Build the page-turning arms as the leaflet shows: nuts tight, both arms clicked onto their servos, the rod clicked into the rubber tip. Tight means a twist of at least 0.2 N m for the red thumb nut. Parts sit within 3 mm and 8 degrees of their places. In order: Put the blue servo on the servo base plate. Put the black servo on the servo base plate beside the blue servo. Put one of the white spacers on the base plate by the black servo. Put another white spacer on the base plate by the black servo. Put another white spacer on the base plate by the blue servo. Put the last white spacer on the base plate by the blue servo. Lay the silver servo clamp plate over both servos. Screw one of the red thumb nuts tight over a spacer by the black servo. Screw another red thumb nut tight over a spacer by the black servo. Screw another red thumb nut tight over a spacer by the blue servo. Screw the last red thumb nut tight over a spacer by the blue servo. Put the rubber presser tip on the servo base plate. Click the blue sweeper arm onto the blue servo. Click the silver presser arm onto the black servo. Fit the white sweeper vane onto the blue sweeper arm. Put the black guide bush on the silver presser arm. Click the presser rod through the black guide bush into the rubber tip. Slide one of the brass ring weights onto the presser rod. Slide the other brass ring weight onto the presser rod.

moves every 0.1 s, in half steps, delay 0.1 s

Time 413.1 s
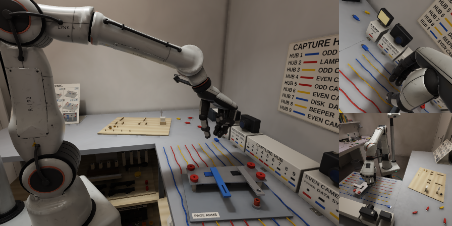C515 R541560402499600495590503543026t521543677i533590678m509590678r486557594l470555585e420475347

R450500598504472502500
R451500596504470502500
R451500596504472502500
R451500596504472502500
R452500594504472500500
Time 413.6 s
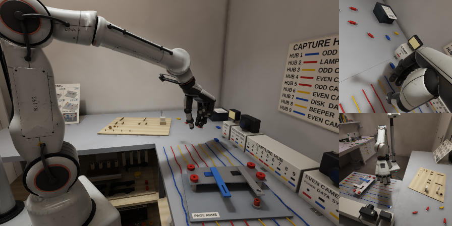C515 R527560428500600496575503566026t521543677i533590678m509590678r486557594l470555585e421475348

R452502594506472501500
R452500594505472503500
R451500596504472502500
R452500594504472502500
R452500594504472502500
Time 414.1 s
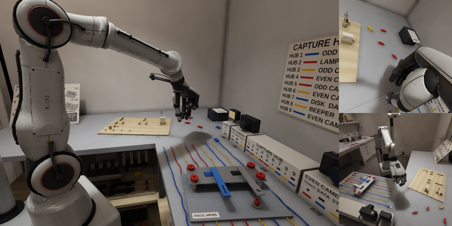C515 R514560455501600497555502583026t521543677i533590678m509590678r486557594l470555585e427475354

R452500594505472503500
R451500596506470501500
R452500594504472500500
R452502594504472502500
R456504590505474503500
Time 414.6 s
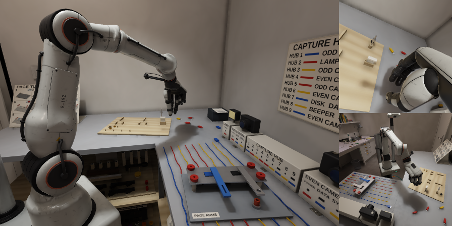C515 R499560484502600498528502596026t521543677i533590678m509590678r486557594l470555585e435479369

R460508583505476503500
R463512573504478502500
R470524559504482502500
R479536541504488502500
R488532523504494502500
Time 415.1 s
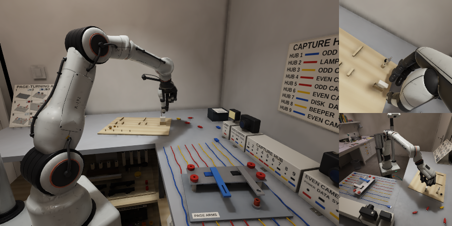C515 R488565504501600499508501600026t521543677i533590678m509590678r486557594l470555585e440485382

hold
R500502500
hold
hold
hold
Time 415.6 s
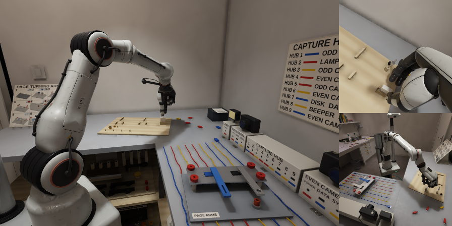C515 R487568506500600500506500600026t521543677i533590678m509590678r486557594l470555585e440485383

hold
R502496496
hold
R502496496
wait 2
R496514503500498500500
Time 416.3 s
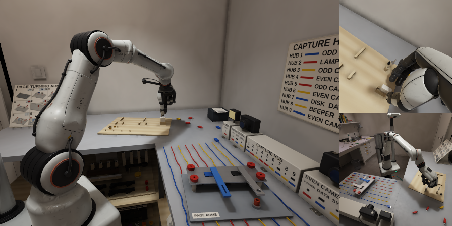C515 R488568506500600500507500600026t521543677i533590678m509590678r486557594l470555585e440485383

R495530506
R495538504
R497532501
R499518497
hold
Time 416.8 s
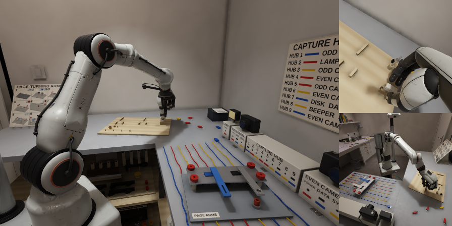C515 R487576507500600500506500600026t521543677i533590678m509590678r486557594l470555585e441487385

hold
hold
Rt500503500i500498500m500498500
Rt500505500i500496500m500495500
Rt500505500i500495500
Rt500505500i500495500m500495500
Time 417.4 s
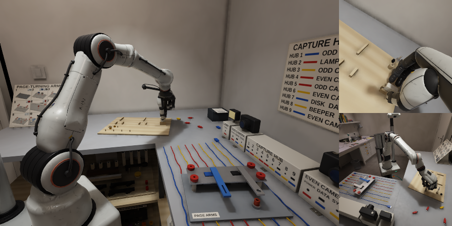C515 R487576507500600500506500600021t521546677i533588678m509588678r486557594l470555585e441486385

Rt500504500i500495500m500495500
Rt500504500i500495500m500495500
Rt499500500i500495500m500499500
Rt500504498i500499499m500499499r500500499
R499498497t501511497i499497498m499496498r500501496l501501497
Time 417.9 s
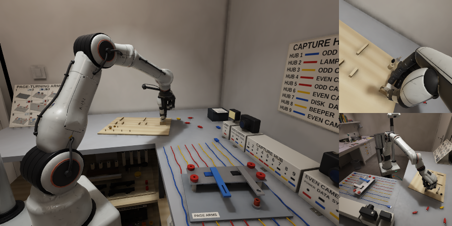C515 R487576507500600500506500600011t521550677i534581679m509582678r486557594l470555585e441486385

Rt502516495i499495497m499494497r500500496l501501496
Ri499493498m499493497r500500496l501501496
Rm500493497r500500496l501501496
Rt501513496r500500496
Rr499501496l500501497
